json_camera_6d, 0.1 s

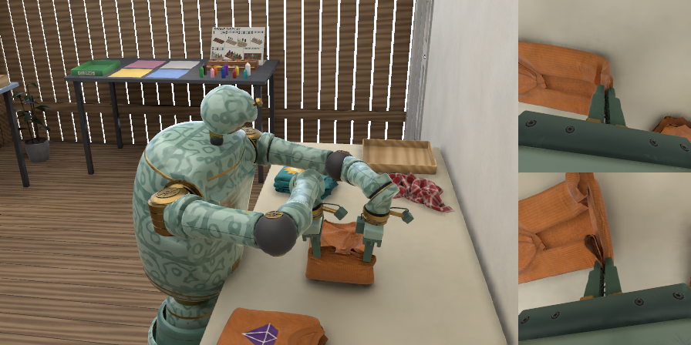R 161 219 1511, 17 88 44, -19 47 -86, 4. L 294 226 1487, -7 87 50, -20 47 -86, 4. Base. Camera 919, -3 -92 -40
{"right": {"position": [0.161, 0.219, 1.511], "rotation": [0.966, -0.066, -0.252, -0.193, 0.467, -0.863], "gripper": 0.004}, "left": {"position": [0.294, 0.226, 1.487], "rotation": [0.977, 0.158, -0.142, -0.201, 0.474, -0.857], "gripper": 0.004}, "base": [0.000, 0.000, 0.000]}

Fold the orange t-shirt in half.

{"right": {"position": [0.165, 0.201, 1.528], "rotation": [0.965, -0.066, -0.253, -0.194, 0.468, -0.862], "gripper": 0.000}, "left": {"position": [0.298, 0.207, 1.504], "rotation": [0.977, 0.163, -0.138, -0.200, 0.477, -0.856], "gripper": 0.000}, "base": [0.000, 0.000, 0.000]}
